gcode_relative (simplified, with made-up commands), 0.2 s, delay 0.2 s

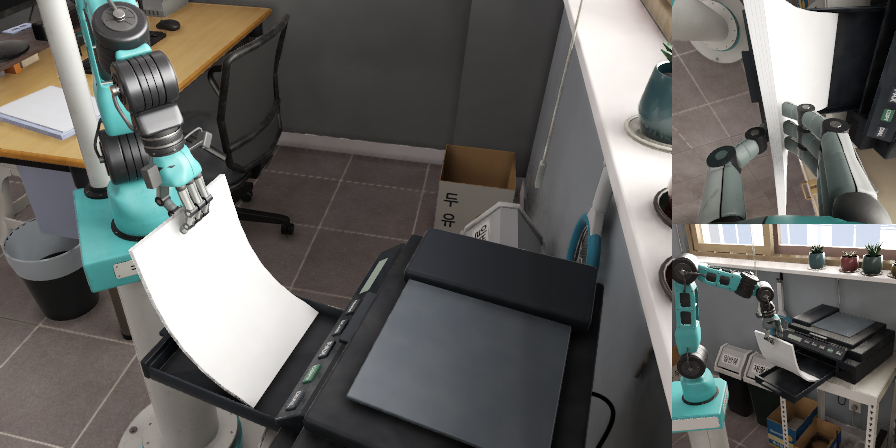R 65 -351 262, 9 -12 -99, 66 -74 15, 4, tips 0 -15 121, 19 4 122, 0 4 122, -19 4 122. Camera -21 -1130 795, 33 74 -59, 92 -40 0

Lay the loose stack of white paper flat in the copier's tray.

G91 G1 X13.6 Y-15.8 Z-36.0 A-4.3 B-3.5 C0.2 S0.0
